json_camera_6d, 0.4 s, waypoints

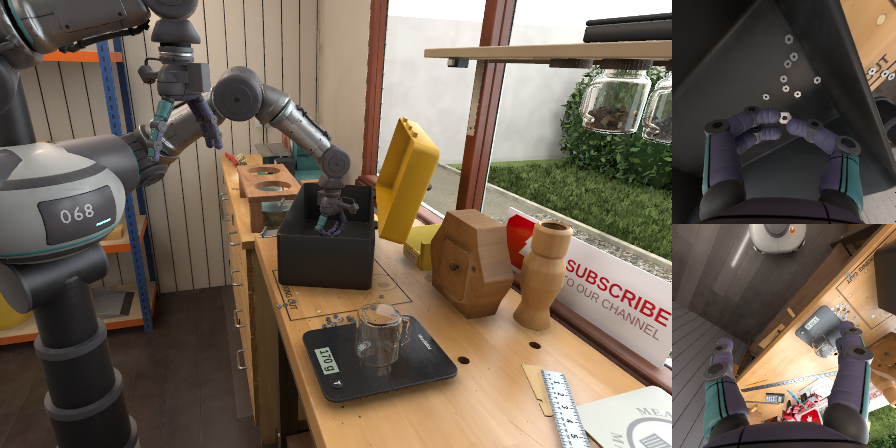R -186 -96 511, -3 93 37, 46 -31 83, 83, tips 0 -50 96, 8 49 97, -8 49 97. L -12 30 908, -3 93 36, -71 23 -66, 3, tips 0 8 84, 8 -8 85, -8 -6 84. Camera 462, 3 -93 -37
{"right": {"position": [-0.186, -0.096, 0.511], "rotation": [-0.888, -0.194, 0.417, 0.459, -0.314, 0.831], "gripper": 0.083, "thumb": [0.000, -0.050, 0.096], "index": [0.008, 0.049, 0.097], "middle": [-0.008, 0.049, 0.097]}, "left": {"position": [-0.012, 0.030, 0.908], "rotation": [0.701, 0.279, -0.656, -0.712, 0.234, -0.662], "gripper": 0.003, "thumb": [0.000, 0.008, 0.084], "index": [0.008, -0.008, 0.085], "middle": [-0.008, -0.006, 0.084]}}

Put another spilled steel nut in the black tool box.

{"right": {"position": [-0.187, -0.096, 0.511], "rotation": [-0.888, -0.194, 0.417, 0.459, -0.315, 0.831], "gripper": 0.083, "thumb": [0.000, -0.050, 0.096], "index": [0.008, 0.049, 0.097], "middle": [-0.008, 0.049, 0.097]}, "left": {"position": [-0.022, 0.006, 0.882], "rotation": [0.573, 0.315, -0.757, -0.819, 0.190, -0.541], "gripper": 0.012, "thumb": [0.000, 0.012, 0.084], "index": [0.008, -0.012, 0.085], "middle": [-0.008, -0.011, 0.085]}}
